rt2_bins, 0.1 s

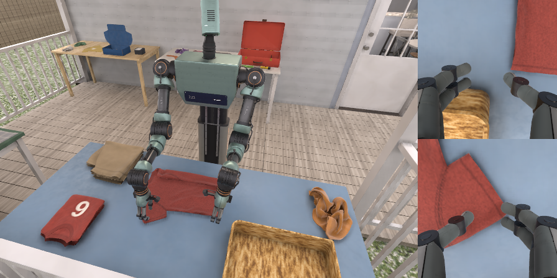R 588 -176 828, 1 3 -100, 100 0 1, 38, tips 0 -28 145, 12 27 146, -12 27 146. L 565 159 891, 7 -14 -99, -100 0 -7, 45, tips 0 31 145, 12 -30 146, -12 -31 146. Base. Camera 1170 252 1761, -79 -18 -59, -22 97 1

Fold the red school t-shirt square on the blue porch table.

0 127 127 122 127 127 128 179 128 128 128 128 128 128 128 128 128 128 128 128 128 128 128 164 128 128 128 128 128 128 128 128 128 128 128 128
